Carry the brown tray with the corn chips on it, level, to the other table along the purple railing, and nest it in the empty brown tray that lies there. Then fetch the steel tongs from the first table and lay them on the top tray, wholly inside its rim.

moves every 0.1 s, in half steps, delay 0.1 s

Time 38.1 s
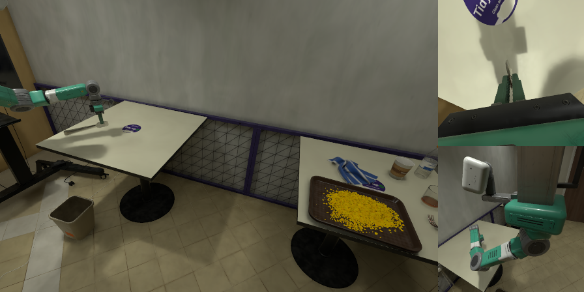C532 R325670565500600501549501413008e252618522

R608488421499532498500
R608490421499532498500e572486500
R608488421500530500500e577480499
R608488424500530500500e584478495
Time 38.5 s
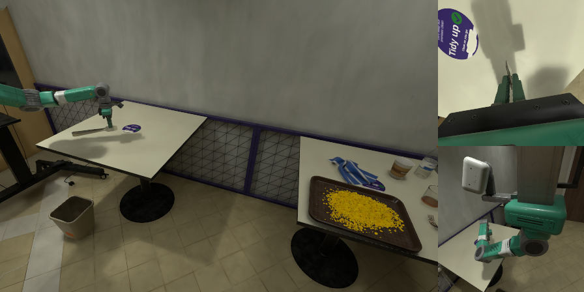C532 R347668549500600500529500404008e267616521

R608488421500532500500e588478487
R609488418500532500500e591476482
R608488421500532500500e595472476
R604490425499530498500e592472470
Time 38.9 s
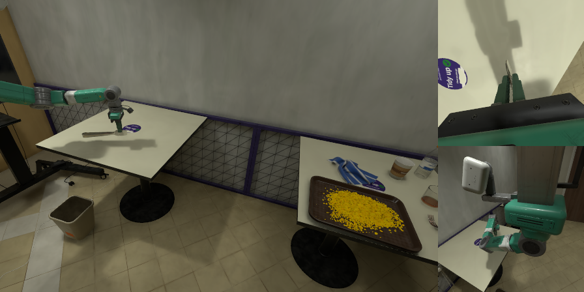C532 R368665533499600500508500400008e285611518

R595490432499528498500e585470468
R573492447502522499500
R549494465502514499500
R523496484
